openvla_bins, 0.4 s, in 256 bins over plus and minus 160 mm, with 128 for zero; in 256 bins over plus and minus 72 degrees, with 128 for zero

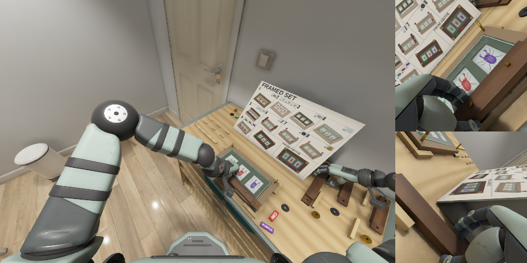R 552 208 584, -9 59 80, -62 -66 42, 37, tips 12 15 104, 20 64 105, 6 64 105, -9 34 55. L 139 196 570, 6 71 70, -79 46 -40, 24, tips 13 -19 104, 20 -56 105, 5 -56 105, -9 -36 47. Base. Head 0 47. Camera 1450, 0 -68 -73

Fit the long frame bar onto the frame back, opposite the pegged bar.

128 130 130 128 128 128 116 128 128 128 128 128 128 128 128 128 128 128 128 127 131 129 128 128 128 31 128 128 128 128 128 128 128 128 128 128 128 128 128 128 128 128 128
